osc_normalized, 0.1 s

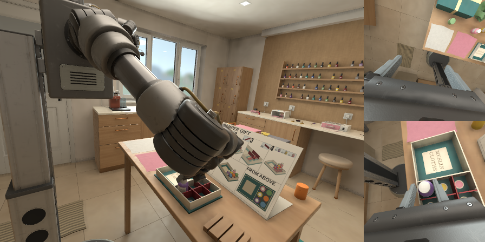R 369 -315 87, 2 64 -76, 100 -3 0, 42. L 428 428 528, 0 0 -100, 0 -100 0, 110. Base. Camera -28 -772 466, 60 76 -22, 79 -60 8

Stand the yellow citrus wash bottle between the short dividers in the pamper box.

[0.002, 0.000, 0.064, 0.000, 0.000, 0.000, 0.23, 0.000, 0.000, 0.000, 0.000, 0.000, 0.000, -1.00, 0.000, 0.000, 0.000]
